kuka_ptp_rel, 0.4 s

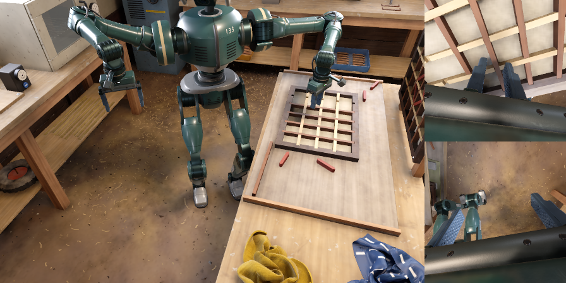R joints -8 118 17 110 -61 87 -155, 370 -387 1071, 0 0 -100, 0 -100 0, 110. L joints 105 89 -110 124 -93 85 63, 331 386 903, 0 0 -100, 49 -87 0, 28. Torso joints 363. Base. Camera 1356 -236 1715, -74 12 -67, 20 98 -5

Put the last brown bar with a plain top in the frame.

R: PTP_REL {A1 0.02, A2 -0.06, A3 -0.05, A4 0.09, A5 -0.07, A6 -0.06, A7 0.05}
L: PTP_REL {A1 -2.97, A2 -18.11, A3 0.92, A4 -4.78, A5 1.75, A6 -4.44, A7 -1.64}
